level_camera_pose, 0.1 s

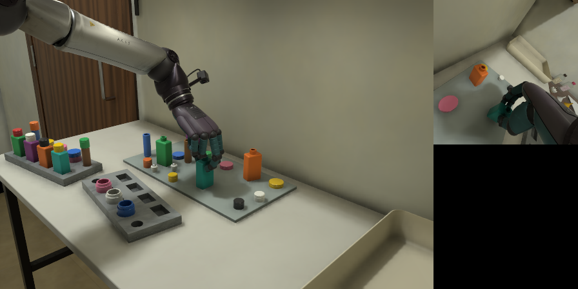R -23 363 806, 1 100 0, 74 -1 -67, 19, tips 15 30 124, 23 64 125, 6 64 125, -10 40 59, -21 40 54. Base. Camera 430, 0 37 93, 100 -1 0
R494591452501600500574499433019t500500500i500500500m500500500r500500500l500500500 B500500500

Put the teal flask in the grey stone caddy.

R494591452501600500575499434004t502516495i499493498m500493498r500501498l500501498
